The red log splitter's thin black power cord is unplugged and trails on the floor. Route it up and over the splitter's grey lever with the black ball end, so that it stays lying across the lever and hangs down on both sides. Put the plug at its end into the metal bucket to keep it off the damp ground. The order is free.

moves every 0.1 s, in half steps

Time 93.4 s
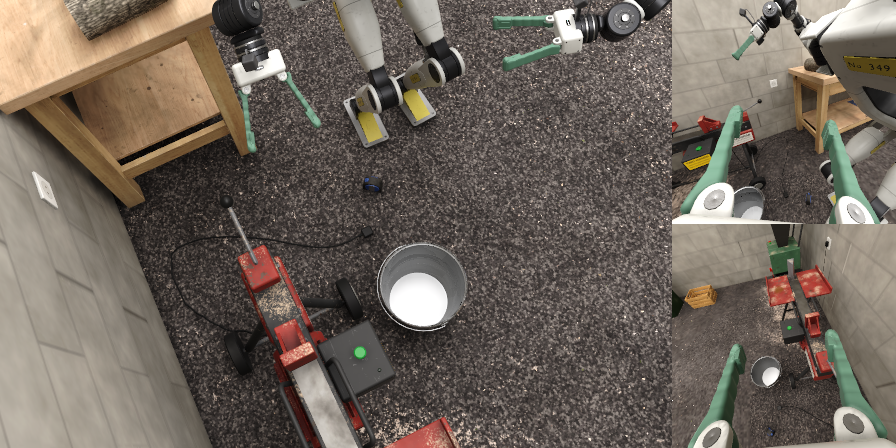C571 R462801395530557423407500464124e378778488 L577821460401513493497528596124e679849525

hold
E500491
E499472
E498453
E498450
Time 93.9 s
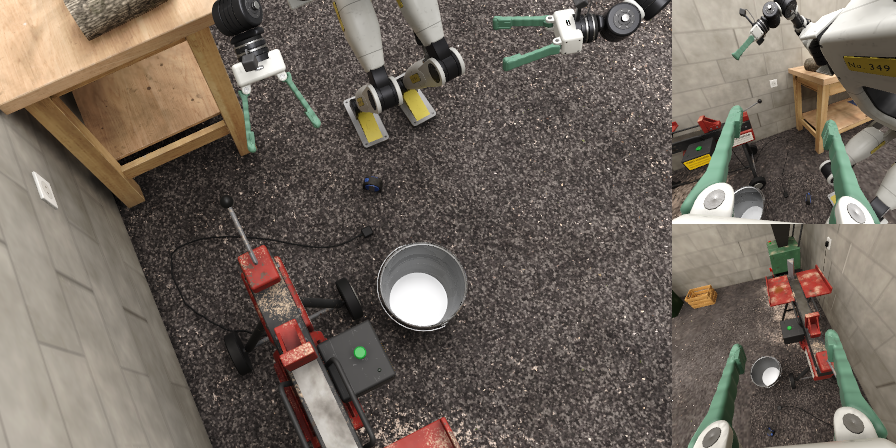C571 R462801395530557423407500464124e378778488 L577821460401513493497528596124e679849525

hold
hold
hold
hold
hold
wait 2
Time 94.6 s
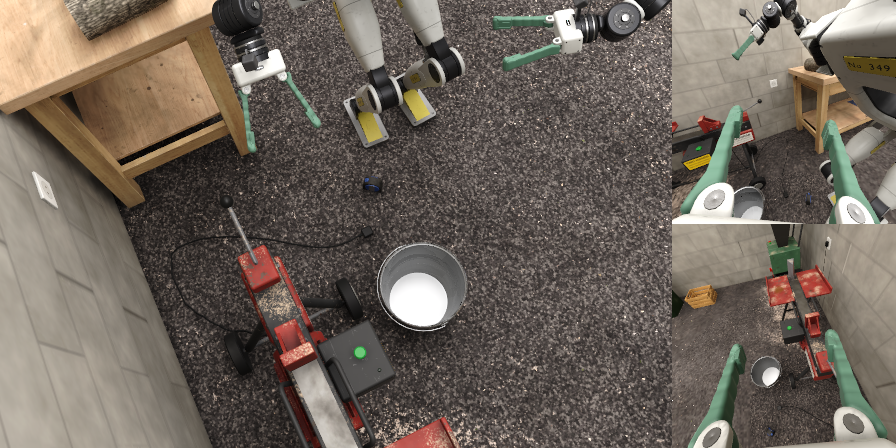C571 R462801395530557423407500464124e378778488 L577821460401513493497528596124e679849525

R501506478507498500500
R504516456515496503500
R507532445519492505500e515494431
R510542446518490503500e516508428
R508548451518490503496e515508438
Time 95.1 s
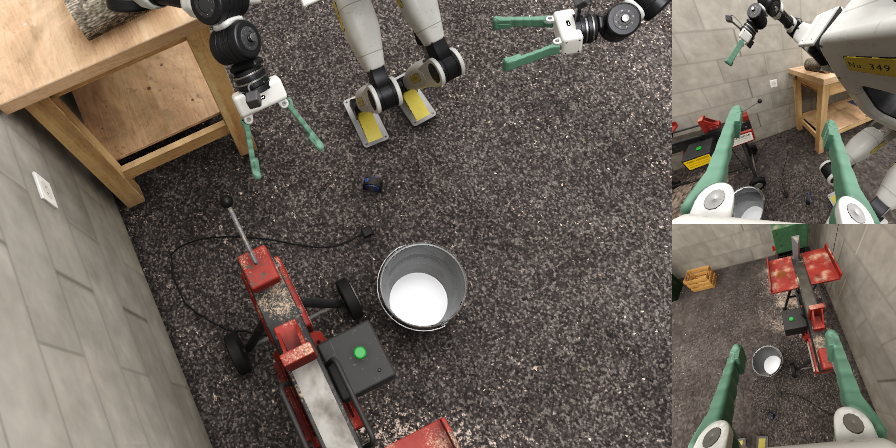C571 R464809383533568435409504458124e381777475 L577821460401513493497528596124e679849525

R511568459517486502500
R515590470514482501494
R516600484510480501500e500526484
R515598498507480500497e496500509
R514598512503482501500e497482523
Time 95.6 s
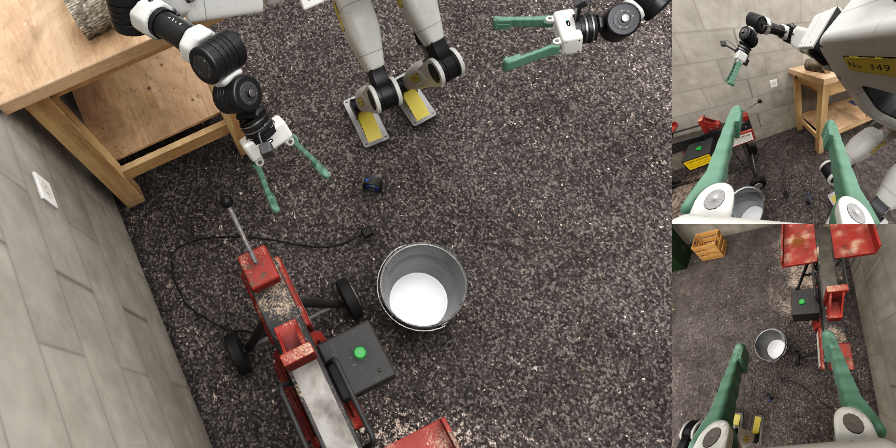C571 R467831377541576449417508445115e382783467 L577821460401513493497528596124e679849525

R516600519499480498497e496484525
R513602522498480497500
R512600525498482497497
R513598530498482497500
R513598534498480497497
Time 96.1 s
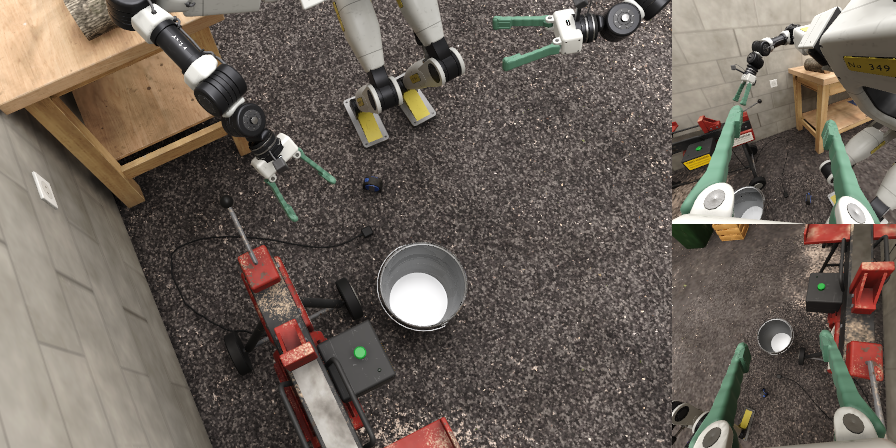C571 R471862384552574458430509429107e381782470 L577821460401513493497528596124e679849525

R513598534495480496500
R514598531495482496497
R514600531498482497500
R512600532498480497497
R512600532496480498500
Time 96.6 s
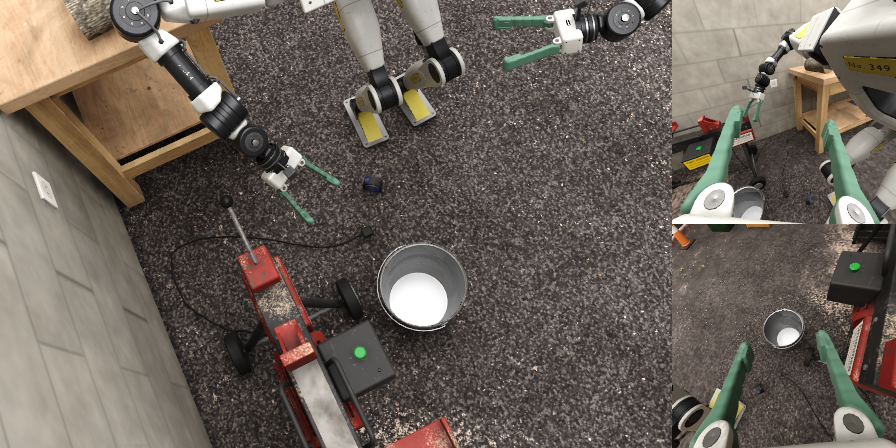C571 R475889393562571466445508417100e382789465 L577821460401513493497528596124e679849525

R512598532496482498497
R514598531496482498500
R514600531496480498500
R512600532498480497500
R512598532498482497494
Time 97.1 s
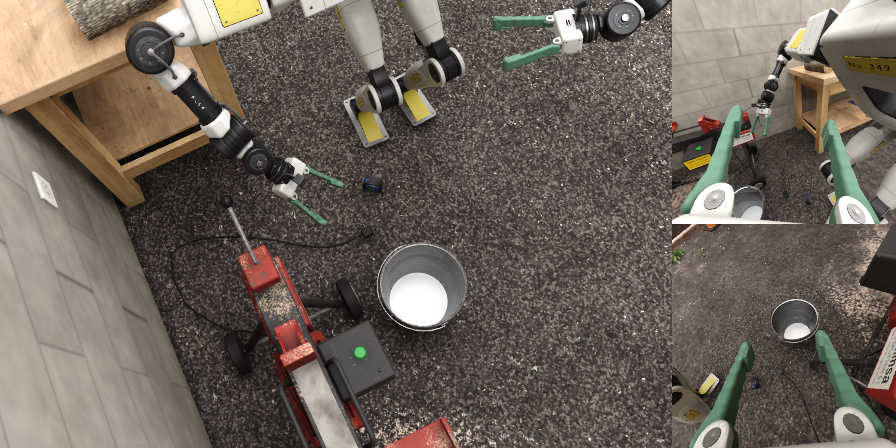C571 R479917402569568476461507408095e385805456 L577821460401513493497528596124e679849525

R512598532496482498500
R512600532496482498500
R514598531496482498500
R513600534496482498495e530576480
R512600532496482498500
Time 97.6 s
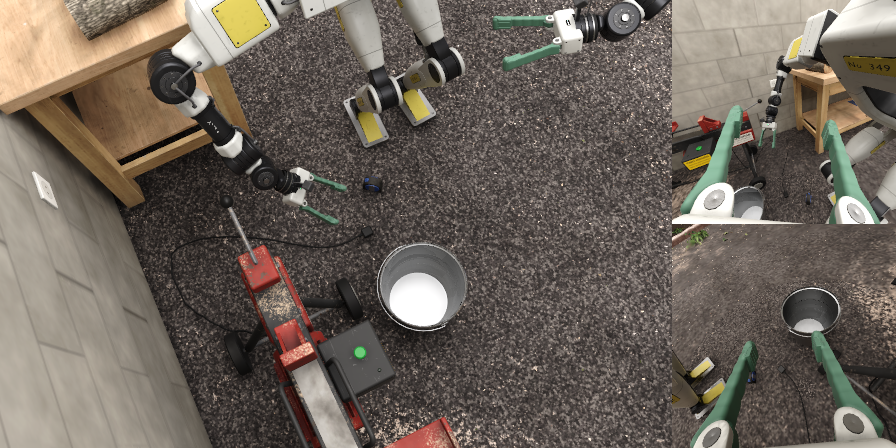C571 R482944411575565487479505402086e391827450 L577821460401513493497528596124e679849525

R513598530496482498497
R512600532497482499500
R512598532497482499497
R512598532497482499500
R512598532497482499497
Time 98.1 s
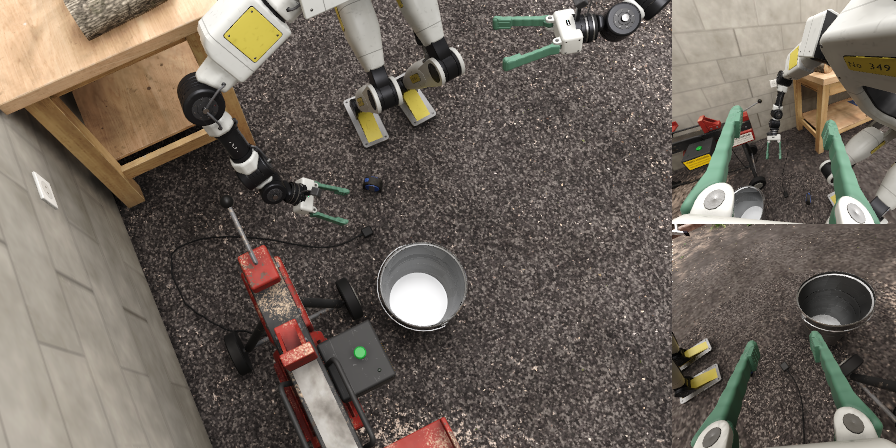C571 R486971420578563499497502400078e403849448 L577821460401513493497528596124e679849526

R511596531497484499500
R512588528496486498500
R509570523497488499500
R505548513498492501500
R500524504498496501500
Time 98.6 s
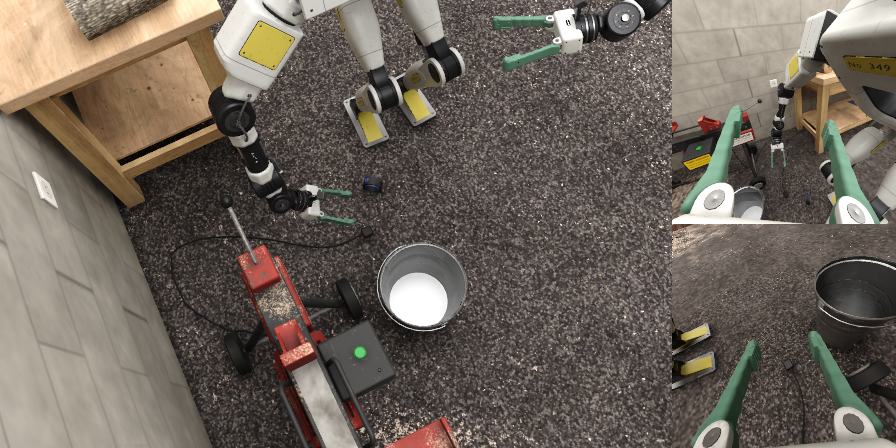C571 R488990426579561507508500400077e418867449 L577821460401513493497528596124e679849525

hold
R500500500
hold
hold
R500506500e498504497 L500506500e502506499
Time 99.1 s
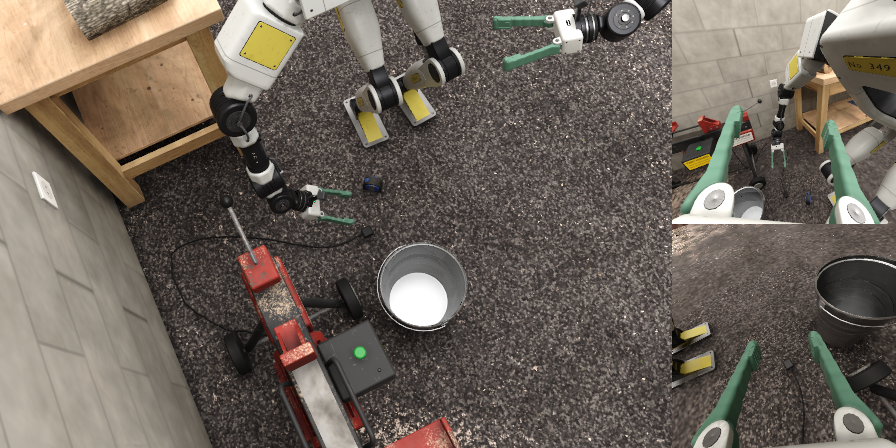C571 R488991426579561507509500400077e418868449 L577821460401513493497528596124e679849526

R498516501e499512494 L500516500e504514500
R499526503e499522494 L501526497e507524500
R499534503501500502500e497532495 L501534497e508534498
R499542503e497540495 L502542499e508542498
R500550500e504548495 L502550499e509546499
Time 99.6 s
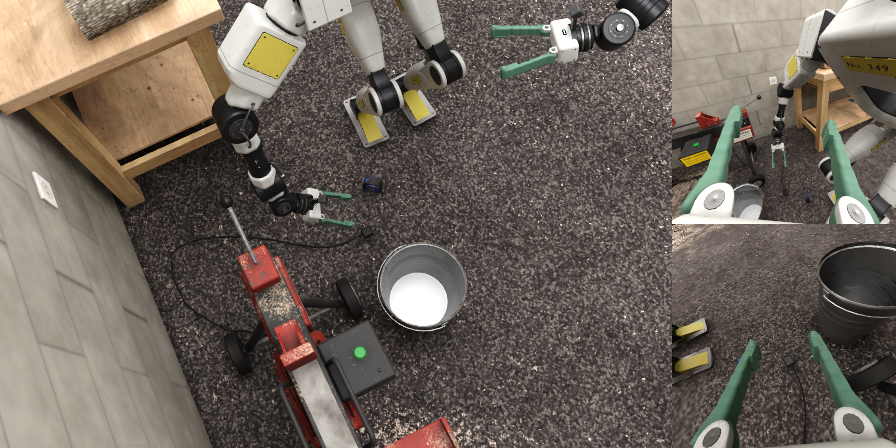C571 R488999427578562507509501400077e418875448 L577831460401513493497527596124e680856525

R500552500e507550496 L500552500501500502500e509548499
R500546500e501544495 L500546500e507548496
R500540500e496540493 L500540500e508546493
R499536498e492536491 L500536500e508544490
R499538498e492538491 L500538500e508546490
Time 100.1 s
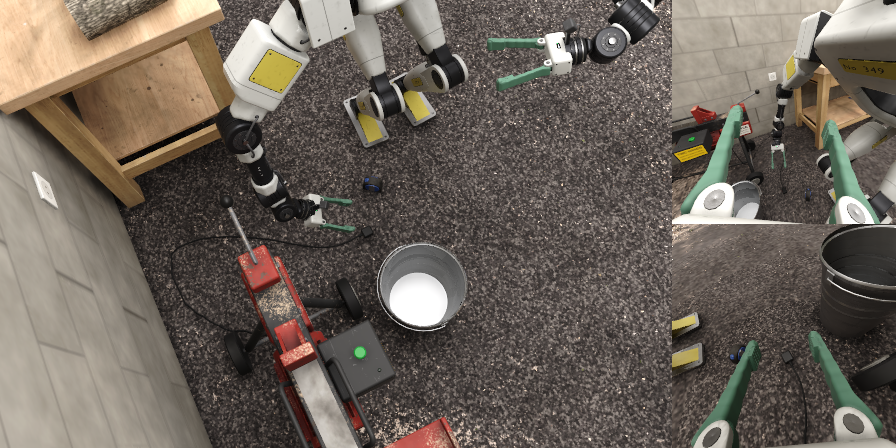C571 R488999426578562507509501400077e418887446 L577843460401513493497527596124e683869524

R500540500e495540491 L501540497e507548491
R500540500e496540493 L502540499e506546490
R500540500e496540493 L500540500e507546491
R500538500e495538491 L500538500e507544491
R502538499e496538493 L500540500e507544491
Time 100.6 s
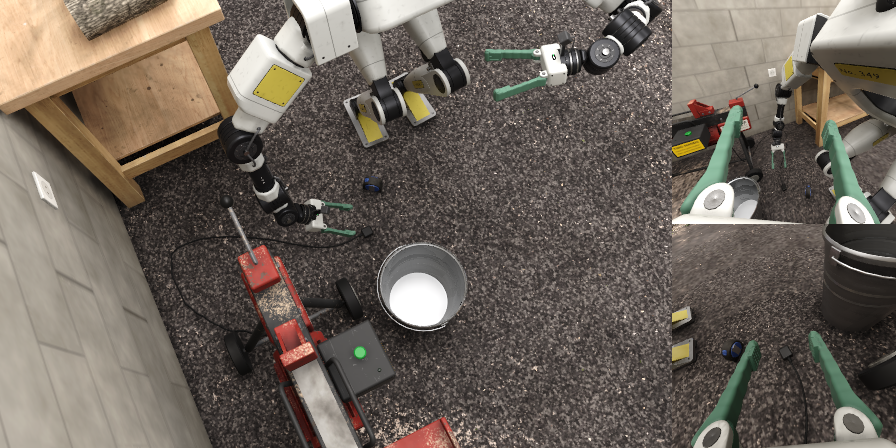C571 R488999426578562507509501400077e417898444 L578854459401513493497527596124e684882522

R501538497e496538493 L501538502e507544491
R500538500e496540493 L500538500e507544491
R500538500e497538495 L498538501e507544491
R502538499e499538494 L498538501e505542493
R499538498e500538496 L500536500e505540493
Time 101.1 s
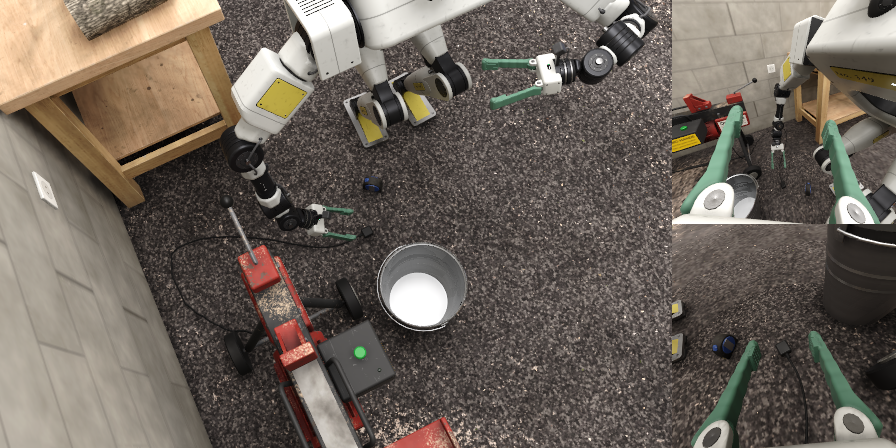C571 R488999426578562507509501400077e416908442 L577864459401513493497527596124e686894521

R501538497e500538496 L500536500e504538495
R501536497e502536496 L499538503499500498500e504538495
R500536500499500498500e503536498 L499538503e503536498
R500538500e504536500 L500536500e504534500
R500536500e504534500 L500536500e503532501
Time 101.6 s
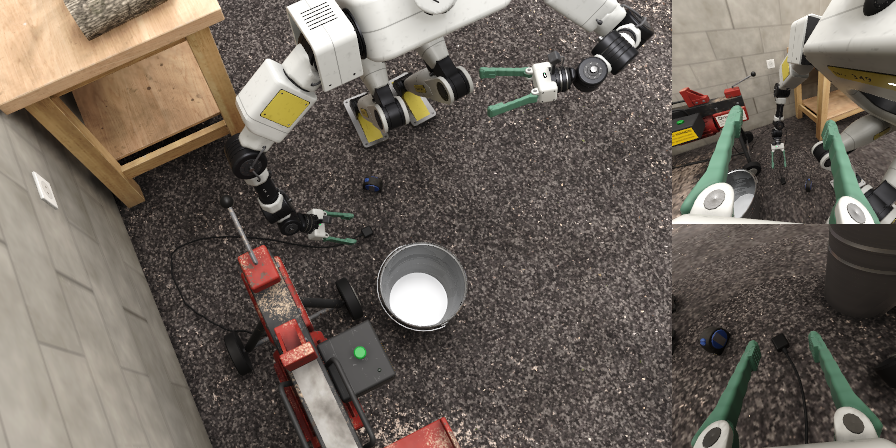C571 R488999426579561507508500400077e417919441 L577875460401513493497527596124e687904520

R502530499e503528498 L499530503e503528501
R500522500e502522499 L499522503e501520502
R500514500 L500514500
hold
R500502500 L500502500
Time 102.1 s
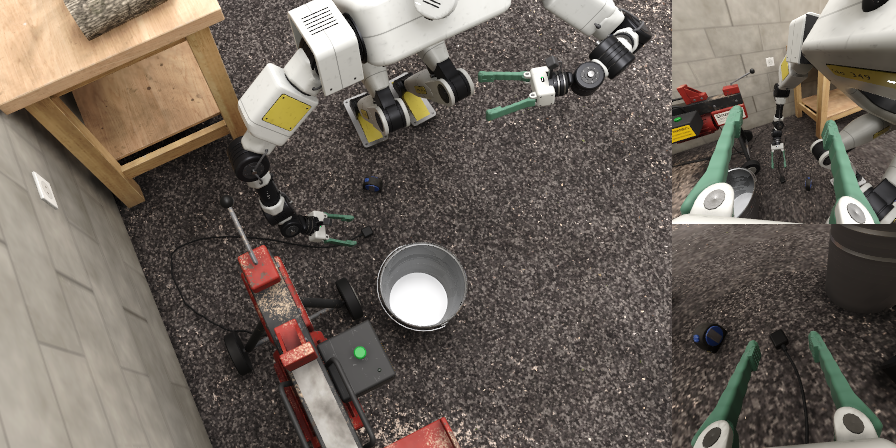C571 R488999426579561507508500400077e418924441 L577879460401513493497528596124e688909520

hold
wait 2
R510518506500492500500
R521536508500484500500
R529548511500478500500
R530554512499476503500
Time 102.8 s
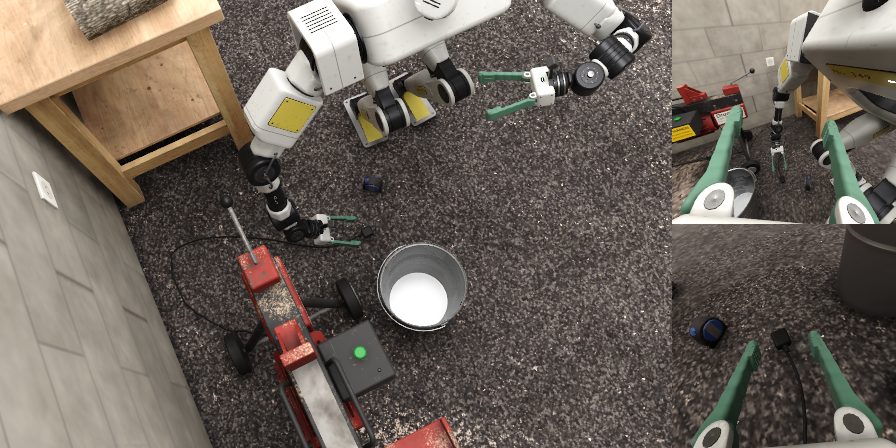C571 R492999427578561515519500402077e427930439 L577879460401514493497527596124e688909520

R533552513499480503500
R532546511501484502500
R532538511501490502500
R532532511498494501500
R529528511
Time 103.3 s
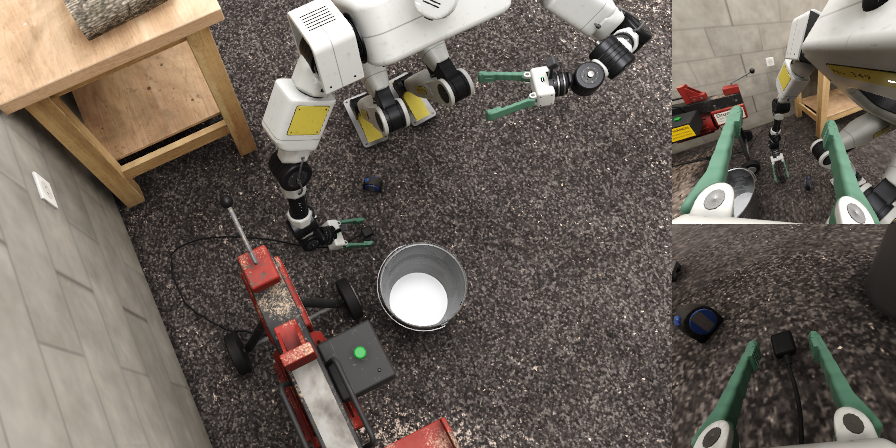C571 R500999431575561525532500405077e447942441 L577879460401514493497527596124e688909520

R526522508
R514514504
hold
hold
R501500502500500500460
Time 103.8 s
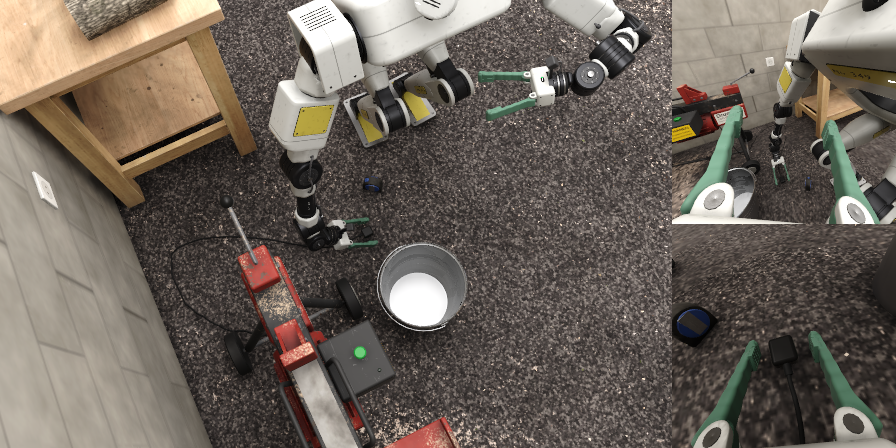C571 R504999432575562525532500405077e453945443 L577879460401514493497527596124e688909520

R500500500500500500460
R500500500500500500460
R500500500500500500460
R500500500500500500470
hold
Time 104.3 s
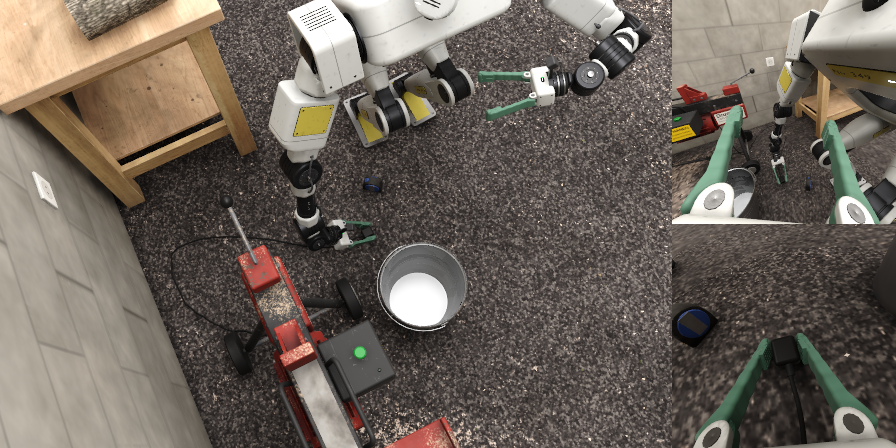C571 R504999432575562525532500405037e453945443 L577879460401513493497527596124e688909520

hold
hold
R500498500
R500482500
R499462498e438456458
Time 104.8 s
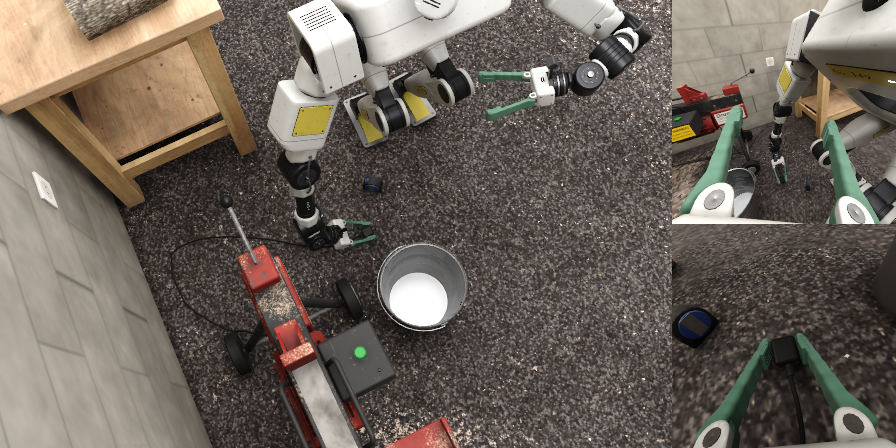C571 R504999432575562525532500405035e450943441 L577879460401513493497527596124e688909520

R498446497500504500500e430442448
R497436499502510499500e430438455
R496430498502514499500
R496424498501522497500
R495422496501528497500
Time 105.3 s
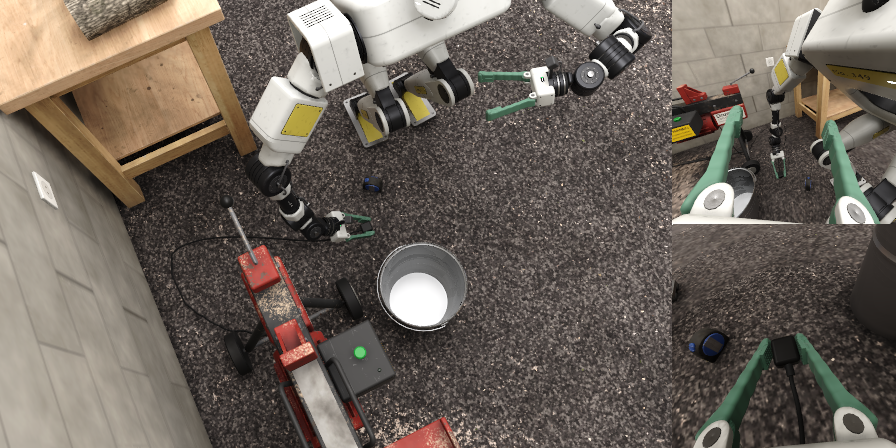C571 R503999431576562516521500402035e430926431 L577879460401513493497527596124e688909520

R494428494501530497500
R495440496501526497500
R497456495499520498500
R498474497500512500500
R499488498
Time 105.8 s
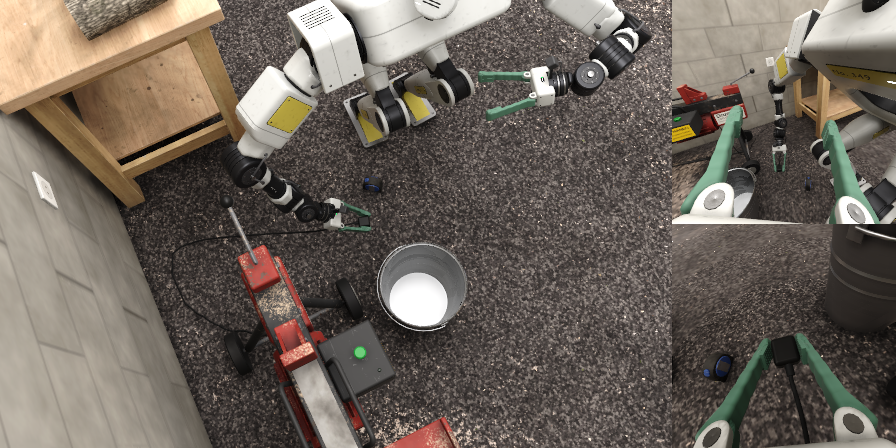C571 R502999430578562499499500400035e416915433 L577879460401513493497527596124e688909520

hold
hold
hold
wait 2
R500494500e498496504 L500496500e501496502
R500486500e493490509 L500486500e500488500
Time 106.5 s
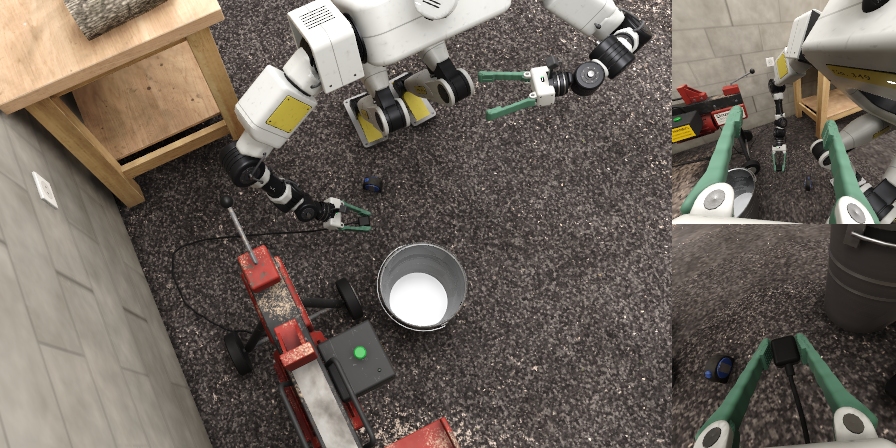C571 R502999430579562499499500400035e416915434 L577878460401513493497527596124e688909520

R499478503e490482511 L499476503e500480500
R499468503e487474510 L499468503e499474498
R502458499e486464508 L500458500e500466496
R502450499e484458509 L500450500e499458494
R499448498e485456511 L498448501e498456497
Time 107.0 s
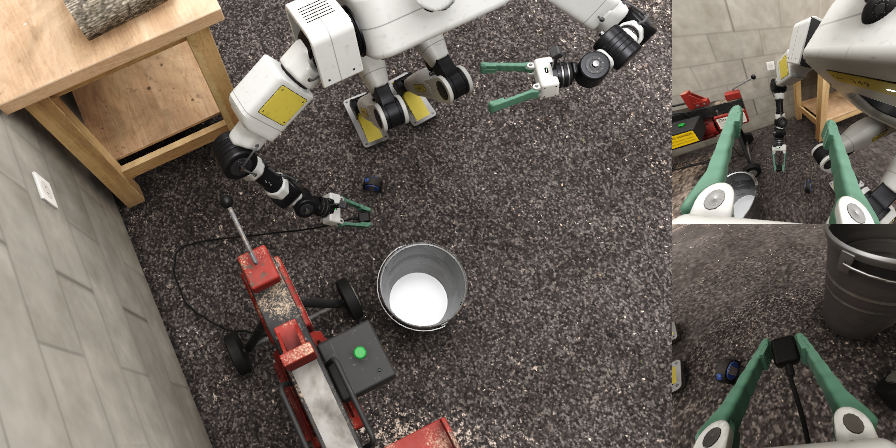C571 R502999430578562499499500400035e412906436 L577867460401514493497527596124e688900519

R499450498499500498500e490456511 L498450501e497456499
R502454499e494460510 L500456500e498456504
R502458499e494462510 L500458500e497456506
R500456500e494460510 L501458502e497456506
R502458499e496462509 L499460503e495456507
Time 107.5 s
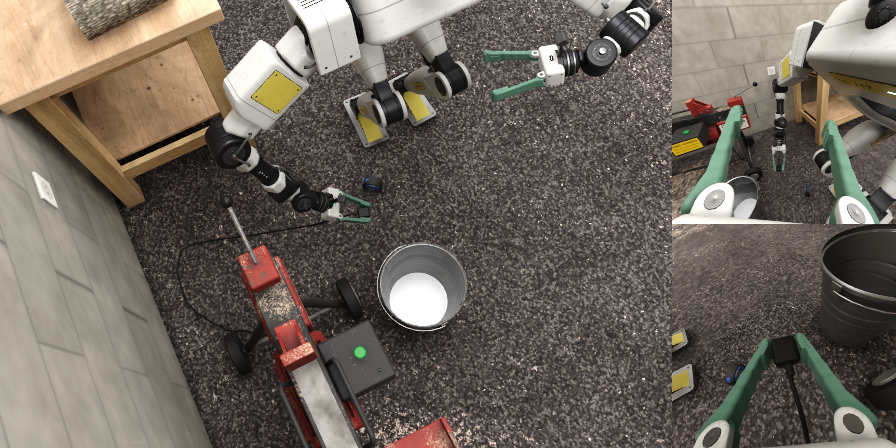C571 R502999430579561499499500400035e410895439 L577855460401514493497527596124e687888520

R502462499e499464510 L498462501497500499500e495456507
R501464497e500464512 L500462500e495454507
R500460500e499460510 L500458500500500500500e496452509
R500458500e499460510 L500460500e496452509
R500460500e499462510 L500462500e494454510
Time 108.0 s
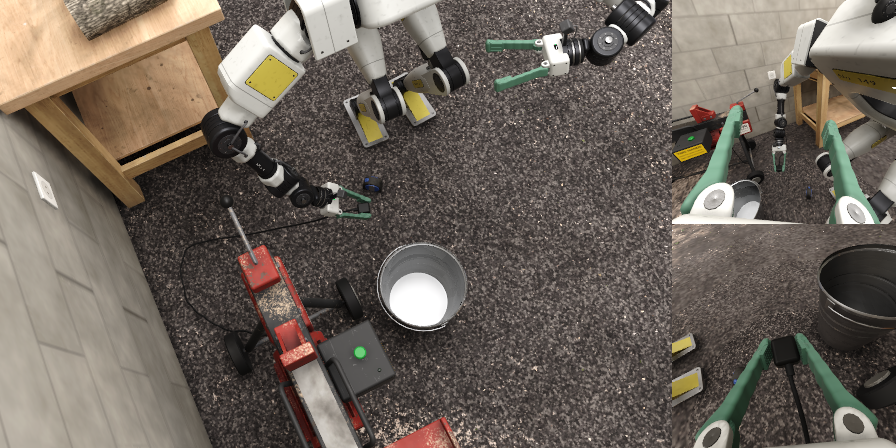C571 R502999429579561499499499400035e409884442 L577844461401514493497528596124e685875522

R500460500e499460510 L502460499e496452509
R500460500e499462510 L500460500e496452509
R500462500e502462511 L500462500e494454510
R499462498e502462511 L500462500e494452510
R499460498e502460511 L500462500e496450509
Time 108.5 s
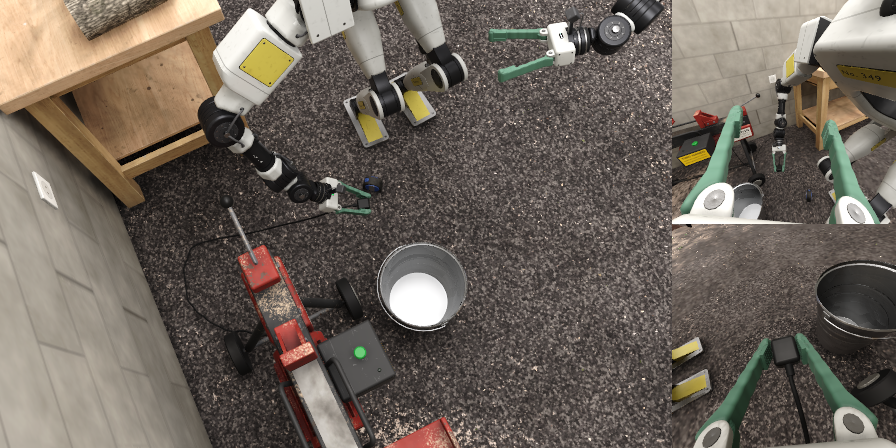C571 R502990429579561499499500400035e409874445 L577833461401514493497528596124e684862524

R501460502e502460511 L500462500e496450509
R501460502e502460511 L502460499e495450507
R500460500e501460509 L502460499e495450507
R498458501e499460510 L499460498e495450507
R498460501e499460510 L499460498e495450507
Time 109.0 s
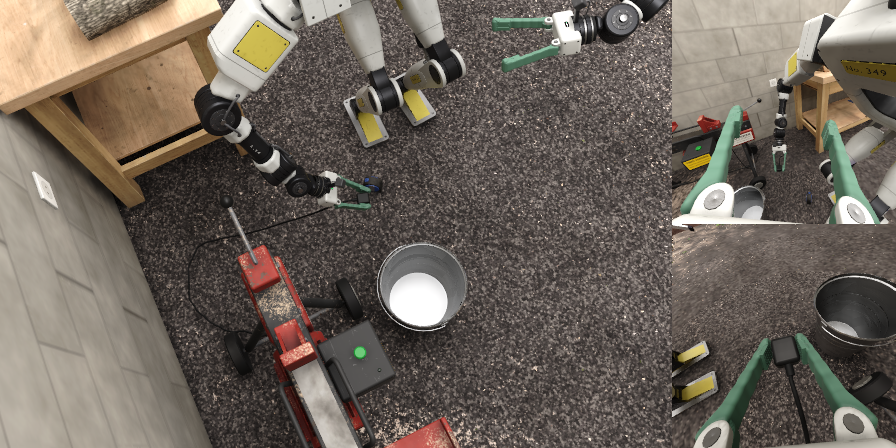C571 R502979429579561499499500400035e410863448 L577822460401514493497528596124e683848526

R498462501e501462509 L500460500e496452509
R501466502e503466510 L502466499e496454509
R501472502e506470510 L502472499e497456511
R498480501e503478510 L502480499e498468508
R498488501e500488507 L500490500503500501500e500484504
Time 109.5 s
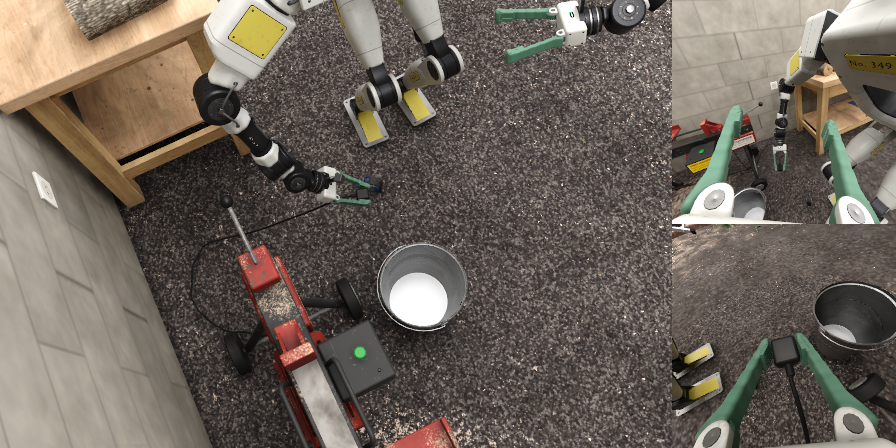C571 R502972430579561499499500400035e411855451 L577814460401514493497528596124e682836529

R499498503501500502500 L499498498
R500500500 L501498497500500500500
L500498500
hold
hold
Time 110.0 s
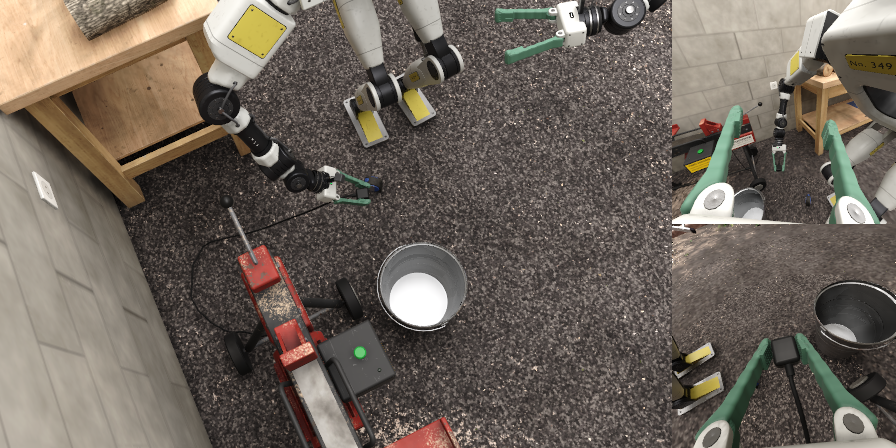C571 R502972430579562499499500400035e411854451 L577814460401513493497527596124e682836529

hold
hold
R489476502
R477450504498498501500
R466426506499496503500
R460410507
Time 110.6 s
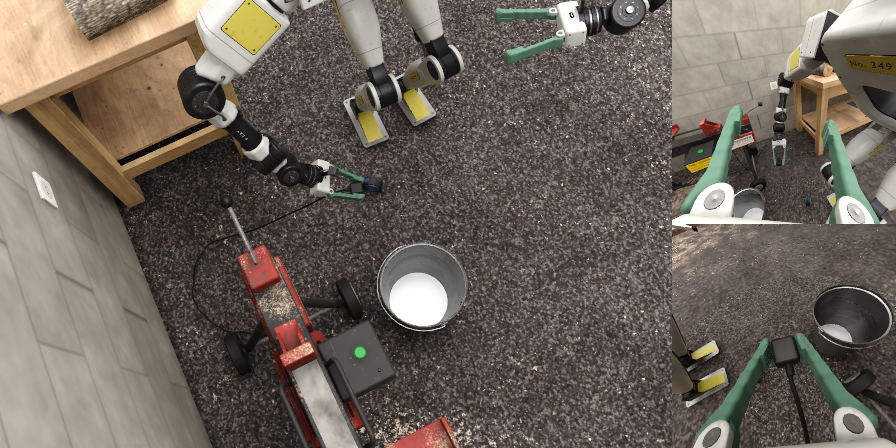C571 R496960431577563500500499400035e404846450 L577814460401513493497527596124e682836529

R456402507501496502500
R454402508501496502500
R455402510501496502500
R455402510501496502500
R456402507501496502500
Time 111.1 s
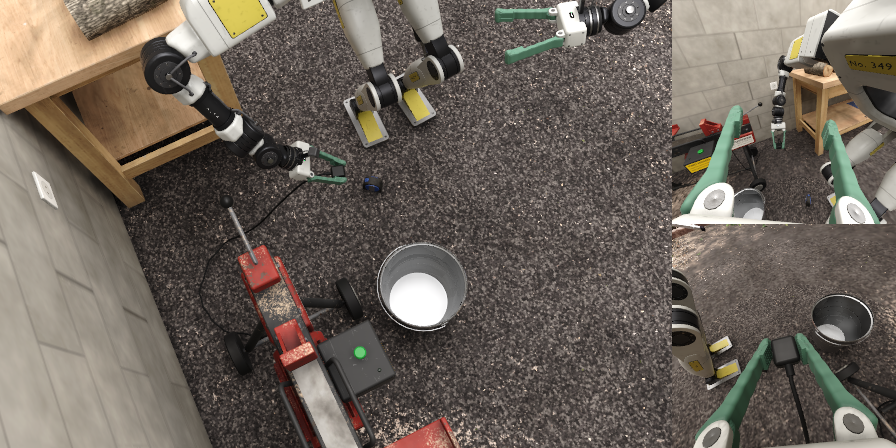C571 R484933433575566502503499400035e389819453 L577814460401513493497527596124e682836529

R454402508501494502500
R454402508501496502500
R455402506501496502500
R454402501499496503500
R452402498e487404545
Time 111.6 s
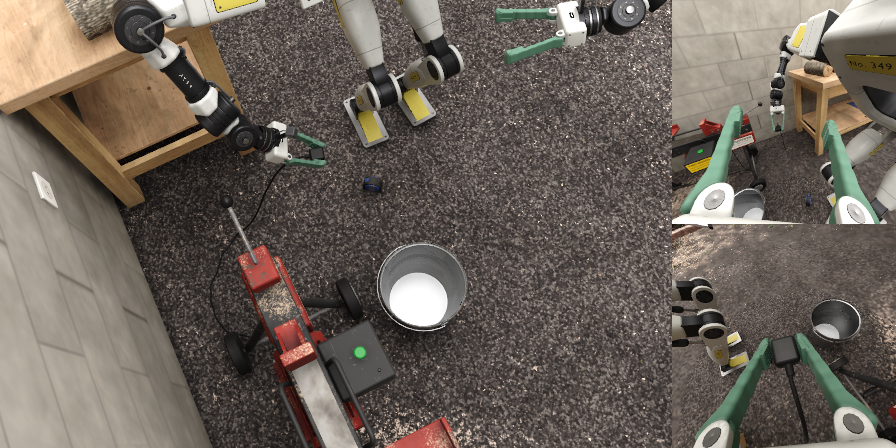C571 R471906435573568504506499400035e382791461 L577814460401513493497527596124e682836529

R454404492501500502500
R452404489
R451406484501500502500
R450408478501502502500
R450408474500504500500
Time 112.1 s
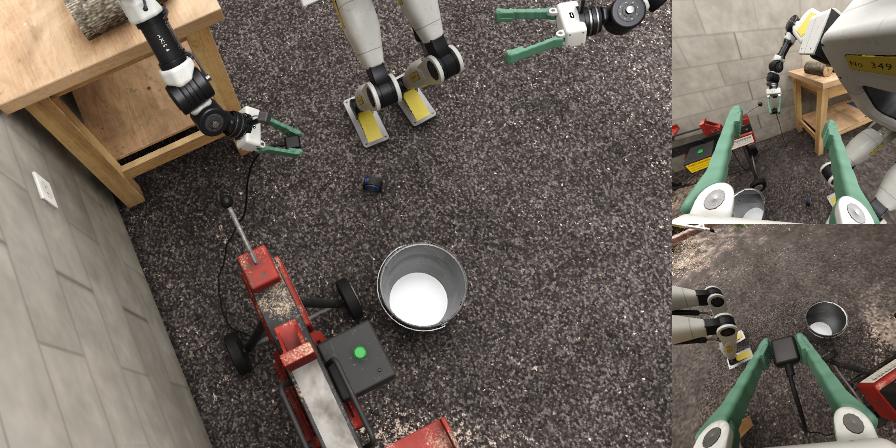C571 R457880430572569503505500400035e382767474 L577814460401513493497527596124e682836529

R450408469
R449410465500504500500e508454546
R449414460500506500500
R451414457500508500500
R452414454502510499500
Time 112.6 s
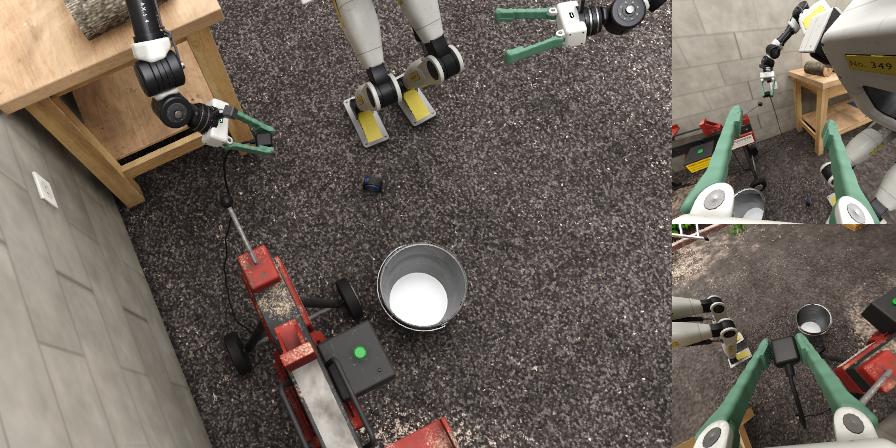C571 R443855420572569499499500400035e385753486 L577814460401513493497528596124e682836529

R456414452499512498500
R458414448499514498500
R460414447499518498500
R460416444499520498500
R463416441499522498500
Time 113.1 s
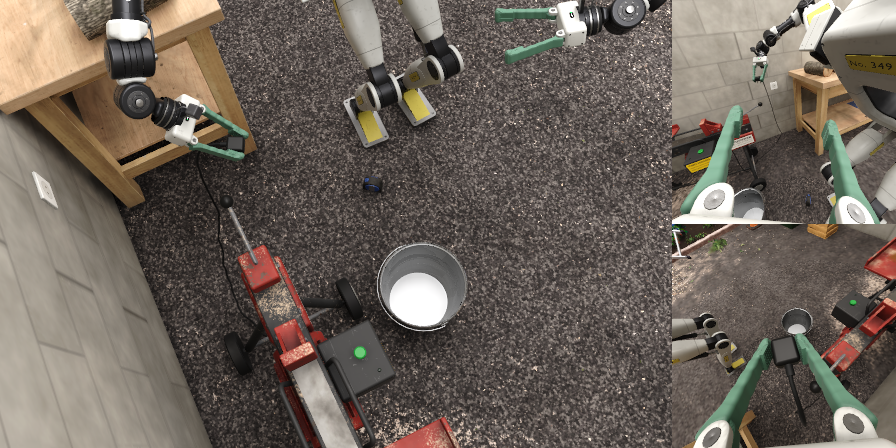C571 R433834407572568489485499401035e387748493 L577814460401513493497528596124e682836529

R466414439499524498500
R470414437499526498500
R472416436498530497500
R474416436497530495500
R477412437497530495500e494508506
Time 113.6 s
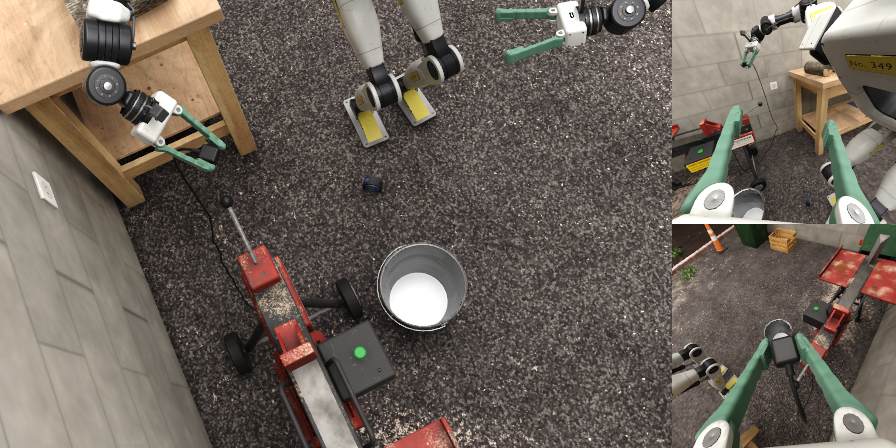C571 R424808388568566468458500409035e387748495 L577814460401513493497528596124e682836529

R479408440494530494500
R481404448492526491500
R484400456490524487500
R485396462486522485500
R486394469485518483500
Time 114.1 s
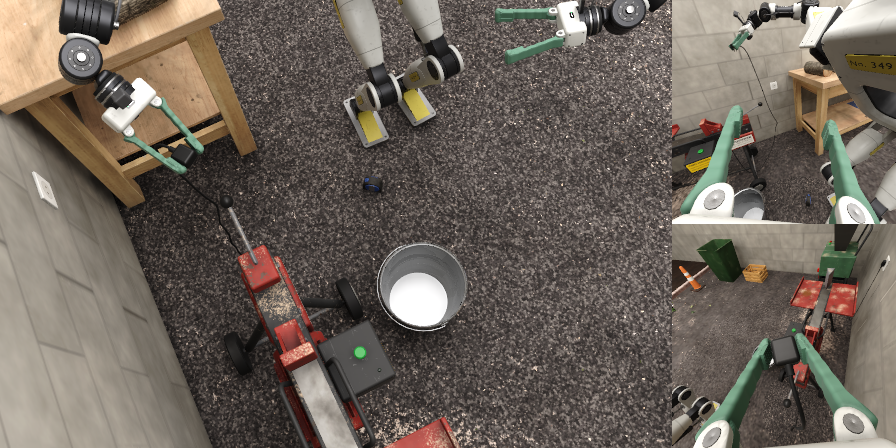C571 R419780375565554447438498422035e385750497 L577814460401513493497527596124e682836529

R488392475483516482500
R492390482481512479500
R495388487478510478500
R495388491477510476500
R495388496477508476500
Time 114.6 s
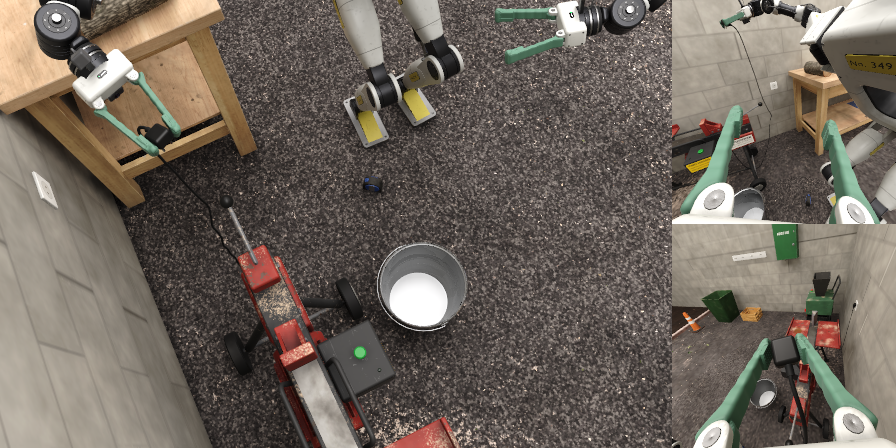C571 R417750371567529432429498429035e382757499 L577814460401513493497527596124e682836529

R496386498475506477500
R496388498474506476500
R497388499476508475500
R497388499476508475500
R497388499475506477500
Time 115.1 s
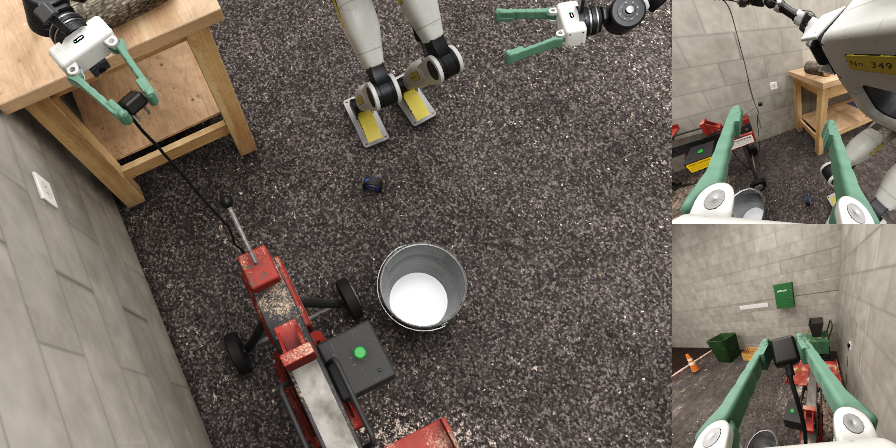C571 R416719371566498425425499434035e379765496 L577814460401513493497528596124e682836529

R497396499478506478500e495522473
R497420499483504482500
R497444502487504489500
R497468502493502495500
R500484504
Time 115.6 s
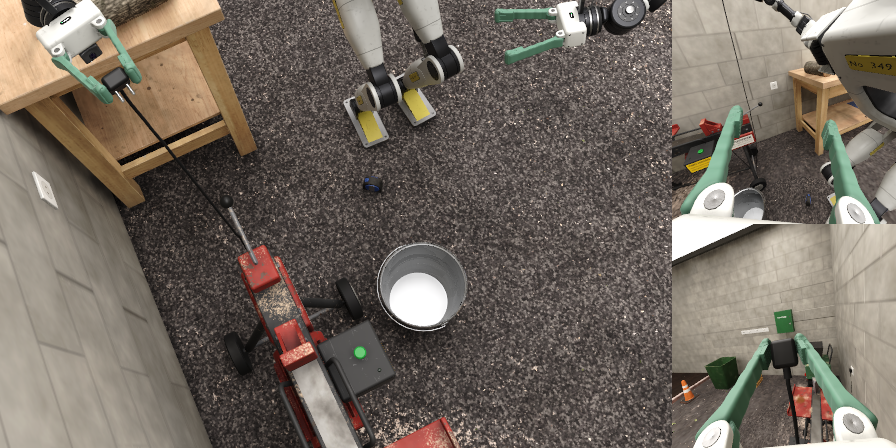C571 R415704370562481424423500436035e378768491 L577814460401514493497527596124e682836529

hold
hold
hold
hold
R502496503
hold
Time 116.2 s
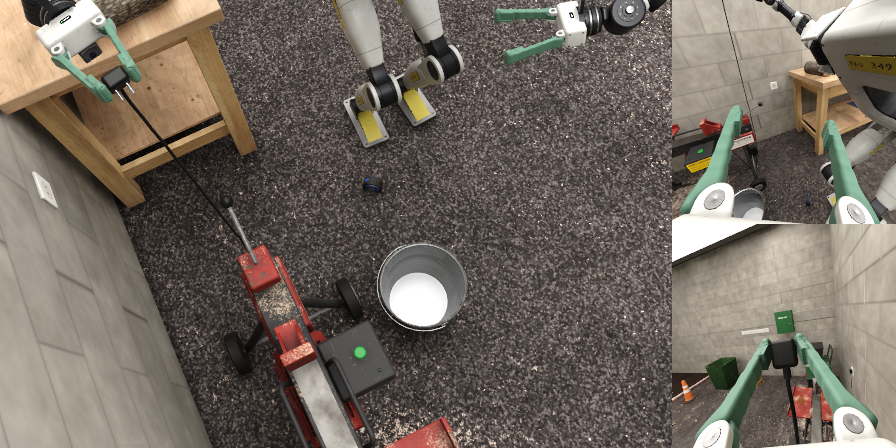C571 R415703370563481424423500436034e378768491 L577814460401514493497527596124e682836529

hold
hold
R526498505500496500500
R554498510498492497500
R582500513496486493500
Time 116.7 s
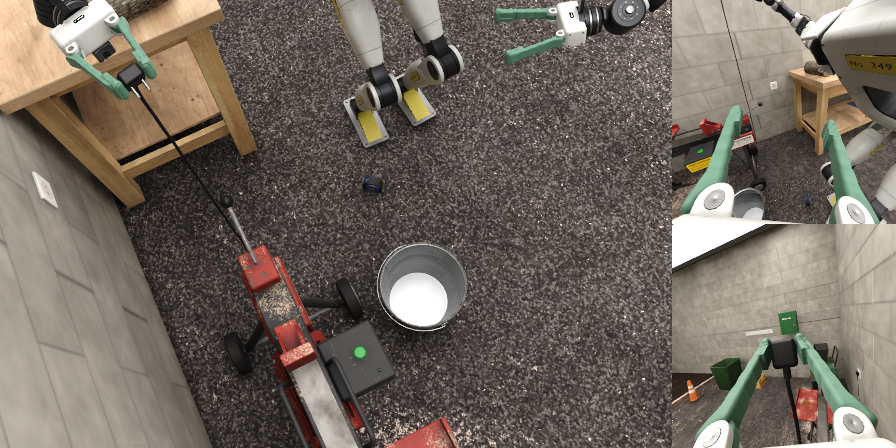C571 R423703372565479427425500433034e378770490 L577814460401514493497527596124e682836529

R599502514492482491500
R608502513492480491500
R610502517492480491500
R610502517489480490500
R611504519489480490500
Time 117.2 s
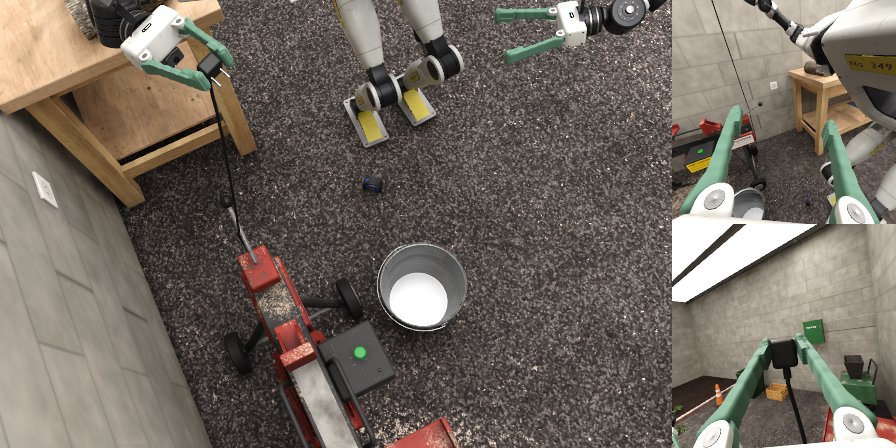C571 R449704375574468440437501422034e377780480 L577814460401514493497527596124e682836529

R609508520493480492500
R606510523497480495500
R605514529498482497500e514524448
R603520533498484501500e512524453
R601526534499486503500e517518453
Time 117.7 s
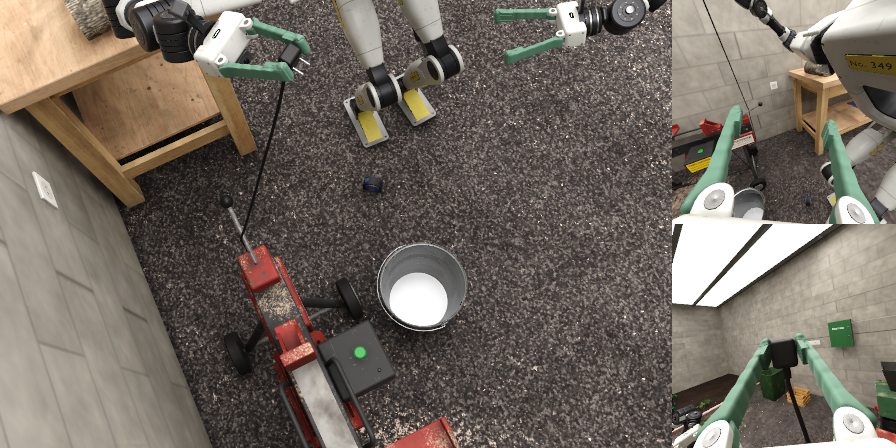C571 R481710382582463456452500412034e380786466 L577814460401514493497527596124e682836529

R602532531502486503500e520524447
R602536531502484503500e526530438
R601538526503484505500
R599542523503486505500
R599544523502486503500
